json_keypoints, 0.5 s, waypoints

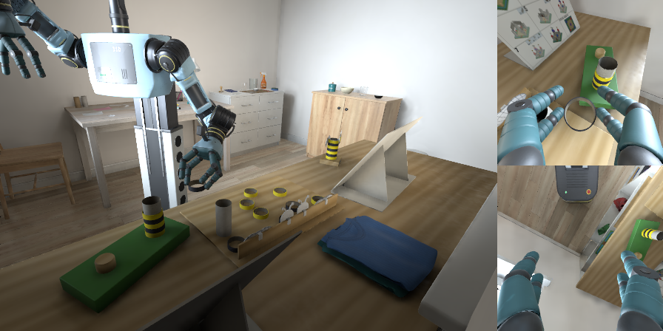R 474 29 425, 0 0 -100, 0 100 0, 112, tips 19 -66 131, 19 66 131, -19 66 131, -19 -66 131. L 384 484 157, 78 -3 -62, -4 -100 0, 47, tips 19 32 131, 19 -31 131, -19 -32 131, -19 32 131. Base. Camera 959 823 478, -88 -28 -39, -32 95 3
{"right": {"points": [474.1, 29.6, 545.4, 473.9, -36.5, 425.5, 473.9, 95.2, 425.2], "thumb": [18.6, -65.8, 131.2], "index": [18.6, 65.7, 131.2], "middle": [-18.6, 65.7, 131.2], "ring": [-18.6, -65.7, 131.2]}, "left": {"points": [290.2, 487.8, 231.4, 382.9, 450.5, 157.1, 385.9, 517.0, 157.3], "thumb": [18.6, 31.7, 131.2], "index": [18.6, -31.0, 130.8], "middle": [-18.6, -32.0, 130.8], "ring": [-18.6, 32.3, 131.2]}, "base": [0.0, 0.0, 0.000]}

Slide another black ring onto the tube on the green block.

{"right": {"points": [474.1, 29.3, 545.4, 474.0, -36.6, 425.4, 474.0, 95.1, 425.3]}, "left": {"points": [396.5, 436.5, 252.5, 481.6, 384.3, 178.0, 495.5, 449.8, 178.1], "thumb": [18.6, 31.6, 130.8], "index": [18.6, -31.4, 130.8], "middle": [-18.6, -31.3, 130.6], "ring": [-18.6, 30.3, 130.2]}}
